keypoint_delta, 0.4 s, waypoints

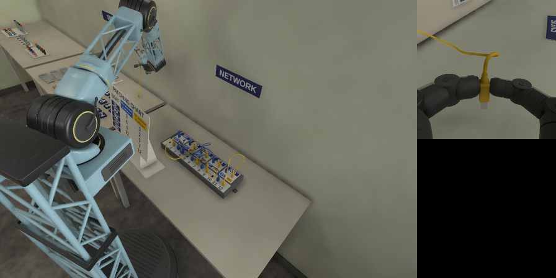R -399 715 1491, -49 37 79, -21 -93 30, 7, tips 0 -18 157, 30 95 176, 0 12 159, -30 108 170. Base. Camera 1050, 4 69 73, 100 -6 0

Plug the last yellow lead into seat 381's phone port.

R586614437476504478477518475t500506497i500500500m500489494r500500500
